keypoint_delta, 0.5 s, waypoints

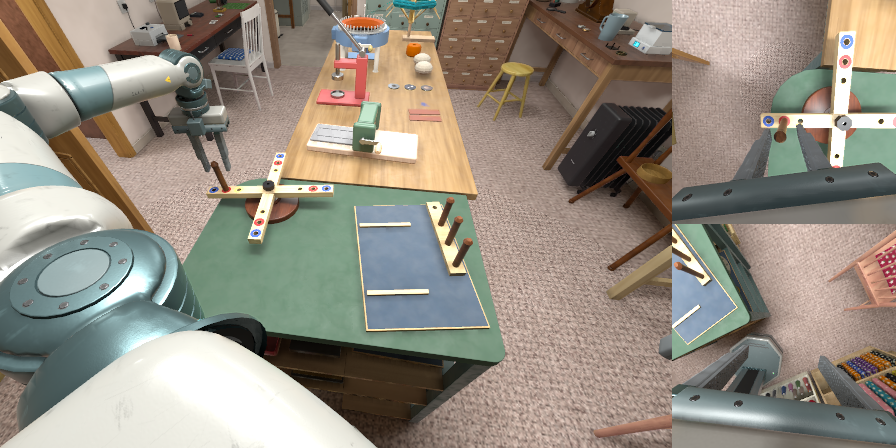R 449 349 75, 0 100 0, 75 0 -66, 128. L -339 500 675, 0 100 0, 100 0 8, 46. Base. Head 41 48. Camera 645, 0 74 67, 100 0 0

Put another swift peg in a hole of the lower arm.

R500500500501500500501501500 L507455499500500499500500499 B500500500
